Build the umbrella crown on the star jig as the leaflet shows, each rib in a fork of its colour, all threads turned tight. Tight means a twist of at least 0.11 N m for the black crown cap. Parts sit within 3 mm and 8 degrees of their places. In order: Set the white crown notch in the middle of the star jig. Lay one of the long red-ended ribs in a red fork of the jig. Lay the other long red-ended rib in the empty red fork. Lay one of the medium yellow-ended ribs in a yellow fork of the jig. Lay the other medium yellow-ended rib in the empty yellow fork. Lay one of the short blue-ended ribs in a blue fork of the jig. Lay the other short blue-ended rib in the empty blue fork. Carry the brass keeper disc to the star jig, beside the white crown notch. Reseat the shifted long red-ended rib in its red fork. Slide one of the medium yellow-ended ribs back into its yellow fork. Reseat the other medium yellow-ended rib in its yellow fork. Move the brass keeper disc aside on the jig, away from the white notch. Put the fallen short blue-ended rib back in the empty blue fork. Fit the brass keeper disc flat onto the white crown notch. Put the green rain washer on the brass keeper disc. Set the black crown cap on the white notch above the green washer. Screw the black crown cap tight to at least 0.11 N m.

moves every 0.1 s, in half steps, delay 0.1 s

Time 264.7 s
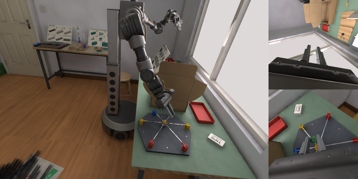C531 R560632397555575463444500417024e499521423 L611535600509534406535587535020e576552700

R489536503
R499524501500502500500
hold
R499502501
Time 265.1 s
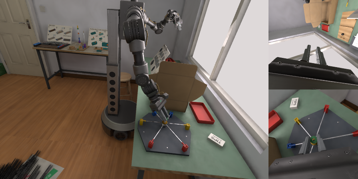C531 R558639398555575463444500417024e503525424 L612535599509534406535587535020e576552700

R497500500
hold
hold
R501500501
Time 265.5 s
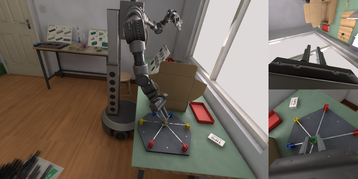C531 R558639398554575463444500417024e503525424 L612535600509534406535587535020e576552700

R501500501500500503500
R500504503
R499508501
R500510500
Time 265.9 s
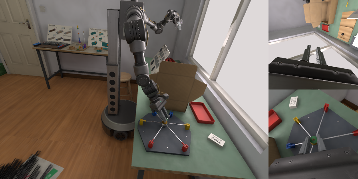C531 R558639398554576463444500417024e503526424 L612535600509534406535587535020e576552700

R501512499
R500512500
R499512501
R499510501
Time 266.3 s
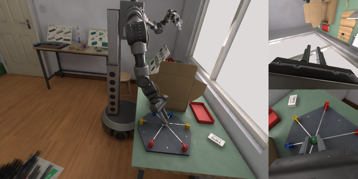C531 R558642398554576463444500417024e505528424 L612535599509534406535587535020e576552700

R500510500
R500506500
hold
hold
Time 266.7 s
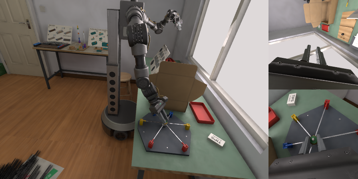C531 R558643398554576463444500417024e506529424 L612535599509534406535587535020e576552700

R500500500500500500520
hold
hold
hold
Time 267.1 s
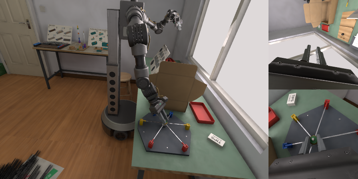C531 R558644398554576463444500417036e506529424 L612535600509534406535587535020e576552700

hold
hold
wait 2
R500484500
R501468501
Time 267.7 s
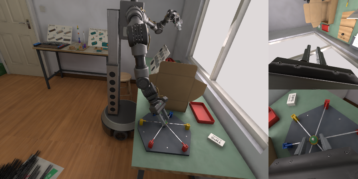C531 R558643398553576463444500417044e505528424 L612535599509534406535587535020e576552700

R507446498
R517430493501502501500
R539418487503506503500
R559412483506508503500
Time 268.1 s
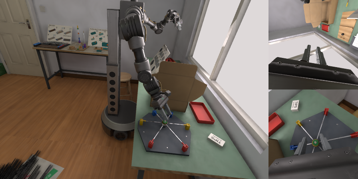C531 R562629397552577463442500418044e497519423 L611535599509534406535587535020e576552700

R571408483506510503500
R573406485507512504500
R573400493509512502500
R569394500510512504496
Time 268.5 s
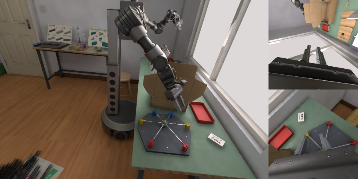C531 R577609394548579463436503423044e494514423 L612535599509534406535587535020e576552700

R563394511510512504500
R560392517509512502500
R557394524509512502500
R553396531510512504500
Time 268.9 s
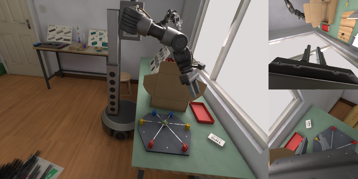C531 R590586397544582465430507429040e499514423 L612535599509534406535587535020e576552700

R549396541510512504500
R545404549509510502500
R534430543506508503500
R520458531506506503500
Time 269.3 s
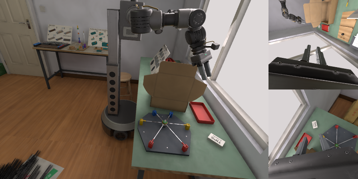C531 R599567406541585467425511435040e511513423 L612535600509534406535587535020e576552700

R516474525
R514476523504502501500e526480504 Le500500500
R513474522504502501500e523466507
R514468523504504501500e520458507
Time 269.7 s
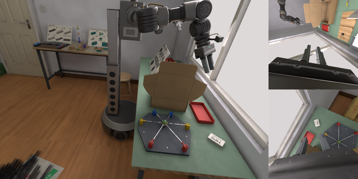C531 R601561410539586469423512437040e517509424 L612535599509534406535587535020e576552700

R516468530503504503500e525454509
R521462546506504503500e533440514
R526458558507506504500e539430519
R528458571510508504500e547426526
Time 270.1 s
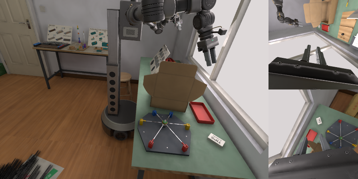C531 R606554419537588471421513441040e523498427 L612535599509534406535587535020e576552700

R532466590513506506500e557422535
R537478608515506508500e565426542
R537498614516506509500e569440546
R536518616518504510500e569454549
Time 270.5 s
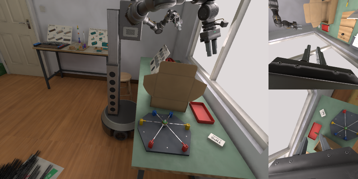C531 R613549440531592478417515446040e536483435 L612535600509534406535587535020e576552700

R536536616518502510500e572472548
R534548611516500509500e573494544
R533560607515500511500e573510541
R531568603515500511500
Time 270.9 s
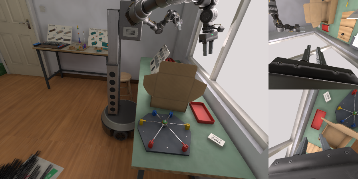C531 R620559463524596488415514449040e552480445 L612535599509534406535587535020e576552700

R531576600513500509500
R531580597515498508500
R528586595512498508500
R528586589509500508500
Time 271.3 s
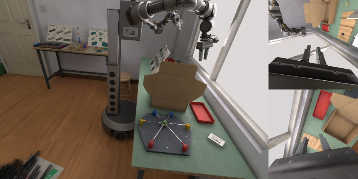C531 R627575484517598497415513450040e567488455 L612535600509534406535587535020e576552700

R526590585509500508500
R526590582507498507500
R523592579506498505500
R524594578505500507500
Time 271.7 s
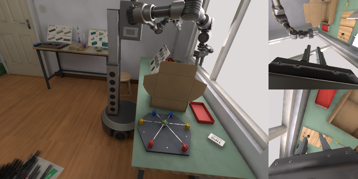C531 R632594502511599501414510450040e580500468 L612535600509534406535587535020e576552700

R523596577503500508500
R523598577502500507500e547570582
R521598573500500506500e539570589
R521600570497502506500e534576600
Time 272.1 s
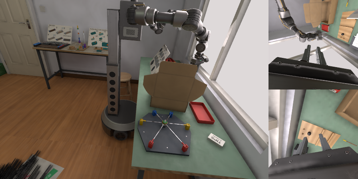C531 R637615517505600503413506450040e590515485 L612535600509534406535587535020e576552700

R519602568497502506500e526580609
R516600563496500504500
R514594550497500503500
R509580532497500503500
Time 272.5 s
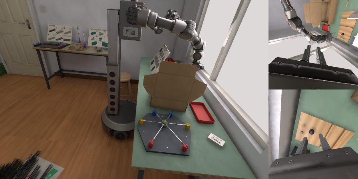C531 R641636530501600501413501451040e593532508 L612535600509534406535587535020e576552700

R506556514
R503534503499500499500e490540529
Re495522506
R500504500
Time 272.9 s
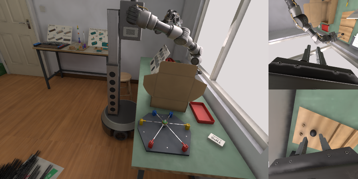C531 R642645532500600500413500451040e591542517 L612535600509534406535587535020e576552700

hold
hold
R500520500
R499538499500502500500
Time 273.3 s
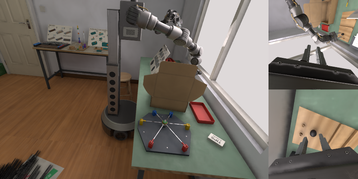C531 R642646532500600500413500451040e591543518 L612535600509534406535587535020e577552700

R497544500
R501536499
R500524500
R501512501
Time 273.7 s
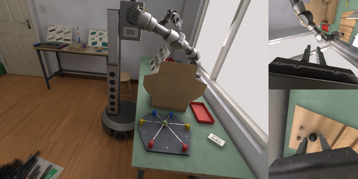C531 R641654532500600500413500452040e587552526 L612535600509534406535587535020e577552700

R501504501
hold
hold
R500500500500500500460
hold
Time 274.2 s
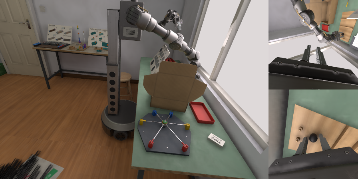C531 R642654532500600500412500452040e586553527 L612535600509534406535587535020e577552700

hold
hold
hold
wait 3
R499488499
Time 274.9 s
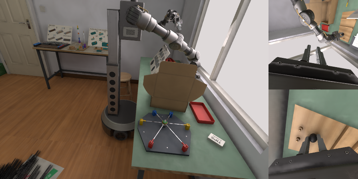C531 R642654533500600500412500452026e586553527 L612535600509534406535587535020e577552700

R497472497
R498448493
R492428490504500498500
R482412478508502494500
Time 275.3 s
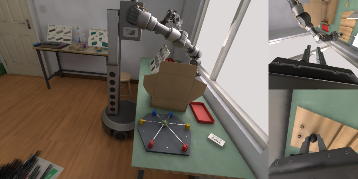C531 R641645532501600500413501452026e591542514 L612535600509534406535587535020e577552700

R473404467512502489500
R469398456516500488500
R466396448518498486500
R468392439515498484500
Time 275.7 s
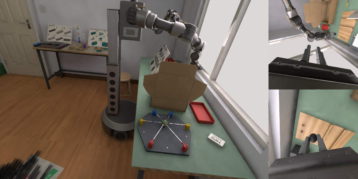C531 R635624523511599510413514452026e587527481 L612535599509534406535587535020e577552700

R474394433513498482500
R482394427509496481500
R485400424507494480500
R490402418503492479500
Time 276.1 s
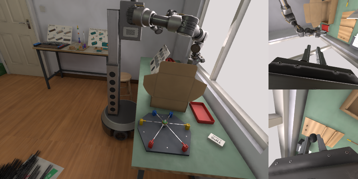C531 R631602509525595517418530451026e573516456 L612535600509534406535587535020e576552700

R494404414500490479500
R497408411497490479500
R498412407494490476500
R500418401490488478500
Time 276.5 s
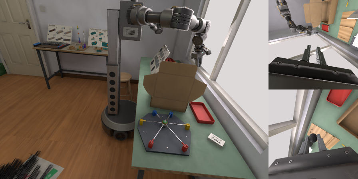C531 R630582490539590518428542445026e556508441 L612535600509534406535587535020e577552700

R500424398487486478500
R501432394483484477500
R498440391479484478500e429484466
R497448387476482481500
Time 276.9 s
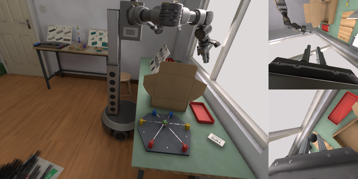C531 R629568468551585514442545432026e540505432 L612535599509534406535587535020e576552700

R494454384474480482500
R486468380470476486500
R481480381465474488500
R474496382464472492500
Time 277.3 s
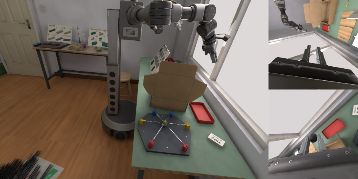C531 R627560444558581505459535416026e527505427 L612535600509534406535587535020e576552700

R467508384463468496500
R460524389462464501500
R452536398461462505500
R444550407461460511500
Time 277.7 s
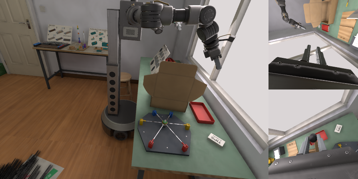C531 R619565420558582498483510402026e518508425 L612535599509534406535587535020e576552700

R437562414464458516500
R429574426469454520500
R426580436471452523500
R419588446476452524500
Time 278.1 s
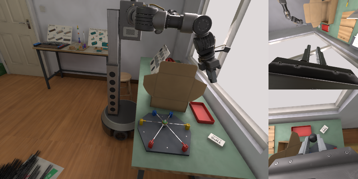C531 R604580404547588496516487402026e513512424 L612535599509534406535587535020e576552700

R415590456479452527500
R412594469483452528500
R411596479486452528500
R412596488490456526500
